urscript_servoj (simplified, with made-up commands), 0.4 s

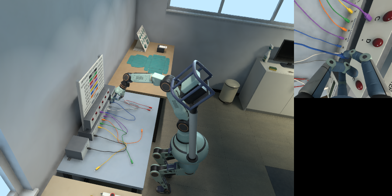R joints 18 15 83 35 55 -27, 596 -73 173, 43 30 -85, 90 -18 39, 18, tips 0 27 106, 11 3 144, -12 3 144. Torso joints 104. Base. Camera 212 1174 1236, 6 -79 -61, -98 -16 10
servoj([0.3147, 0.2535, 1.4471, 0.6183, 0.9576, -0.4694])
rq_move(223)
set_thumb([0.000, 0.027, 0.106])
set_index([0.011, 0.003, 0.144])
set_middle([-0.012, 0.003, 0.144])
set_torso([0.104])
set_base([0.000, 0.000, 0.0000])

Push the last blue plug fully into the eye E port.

servoj([0.3000, 0.3322, 1.3647, 0.6338, 0.9540, -0.4780])
rq_move(250)
set_thumb([0.000, 0.026, 0.106])
set_index([0.000, 0.002, 0.139])
set_middle([-0.001, 0.001, 0.139])
